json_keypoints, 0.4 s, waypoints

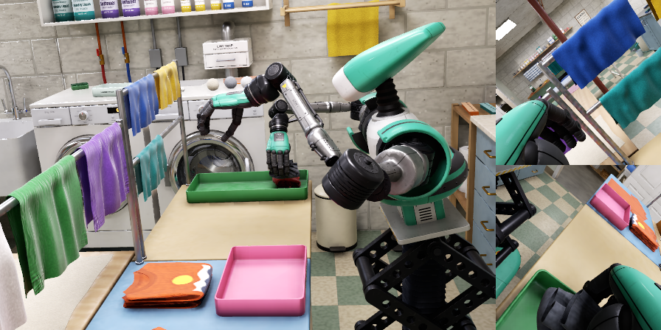R 358 -301 82, 0 1 -100, 5 100 1, 14, tips 15 28 124, 21 57 126, 4 59 125, -12 53 122, -27 54 109. L 526 155 342, 41 -9 -91, -89 19 -42, 33, tips 15 -23 125, 21 -71 126, 4 -71 125, -13 -72 122, -27 -73 109. Base. Camera 369 1550 675, 6 -96 -29, -100 -4 -8
{"right": {"points": [358.1, -302.8, 202.4, 356.9, -318.3, 82.2, 358.6, -283.9, 82.7], "thumb": [15.4, 28.4, 124.1], "index": [21.3, 56.8, 125.7], "middle": [4.4, 58.7, 125.0], "ring": [-12.2, 52.9, 122.2], "little": [-27.3, 54.1, 109.3]}, "left": {"points": [476.8, 165.7, 450.8, 502.5, 160.2, 330.7, 549.7, 150.0, 353.1], "thumb": [15.3, -23.1, 124.5], "index": [20.8, -71.3, 125.8], "middle": [4.1, -71.3, 125.4], "ring": [-12.5, -72.0, 121.8], "little": [-27.3, -73.4, 109.2]}, "base": [0.0, 0.0, 0.000]}

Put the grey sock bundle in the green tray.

{"right": {"points": [352.8, -309.5, 163.9, 350.9, -324.6, 43.8, 353.1, -292.2, 44.0], "thumb": [14.8, 29.4, 123.7], "index": [21.2, 56.6, 124.5], "middle": [4.4, 59.4, 125.0], "ring": [-12.1, 52.9, 121.8], "little": [-27.2, 54.0, 109.3]}, "left": {"points": [477.0, 165.8, 450.2, 502.5, 160.4, 330.0, 550.0, 150.1, 352.5], "thumb": [15.4, -22.8, 124.6], "index": [20.8, -71.2, 125.8], "middle": [4.3, -71.1, 125.6], "little": [-27.3, -73.3, 109.2]}, "base": [-0.1, -0.1, 0.000]}
